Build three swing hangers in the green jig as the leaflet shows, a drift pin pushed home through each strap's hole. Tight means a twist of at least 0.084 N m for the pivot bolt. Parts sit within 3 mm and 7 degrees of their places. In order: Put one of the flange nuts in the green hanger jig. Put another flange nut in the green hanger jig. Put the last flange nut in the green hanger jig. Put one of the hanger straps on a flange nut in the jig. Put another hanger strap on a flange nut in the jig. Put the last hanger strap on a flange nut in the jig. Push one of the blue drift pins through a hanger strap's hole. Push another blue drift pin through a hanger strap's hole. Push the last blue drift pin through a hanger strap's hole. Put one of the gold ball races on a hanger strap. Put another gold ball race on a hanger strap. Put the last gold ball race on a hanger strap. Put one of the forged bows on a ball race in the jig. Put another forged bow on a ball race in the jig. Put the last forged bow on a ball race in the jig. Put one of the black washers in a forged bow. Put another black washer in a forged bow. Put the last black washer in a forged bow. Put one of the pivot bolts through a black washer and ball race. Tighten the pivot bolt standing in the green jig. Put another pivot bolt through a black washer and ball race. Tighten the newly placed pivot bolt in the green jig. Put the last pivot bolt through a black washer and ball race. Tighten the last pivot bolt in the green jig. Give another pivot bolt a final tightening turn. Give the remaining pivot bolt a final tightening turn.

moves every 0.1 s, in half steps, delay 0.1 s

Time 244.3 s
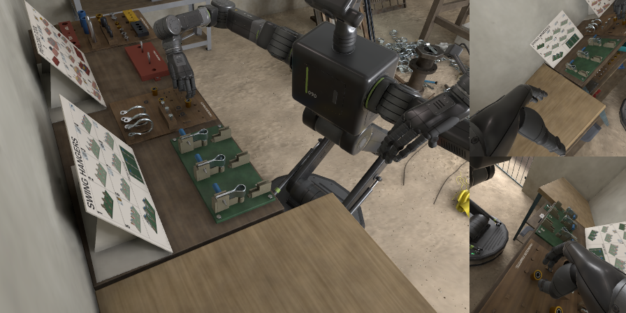C545 R464699531500600500544500410031t515524625i523570626m506570626r490540566l478539559e494664612 L597637398500600500598500521096t515512623i521394624m504394625r487393622l472396602e666651399

R500536500
R500528500
R500522500
R500512502
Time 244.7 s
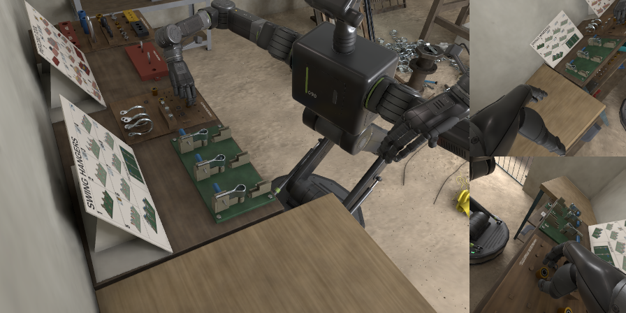C545 R464707531500600500545500410031t515524625i523570626m506570626r490540566l478539559e494664613 L597637398500600500598500521096t515512623i521394624m504394625r487393622l472396602e666651399

hold
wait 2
Rt500507500i500494500m500494500
hold
Ri500494500m500494500
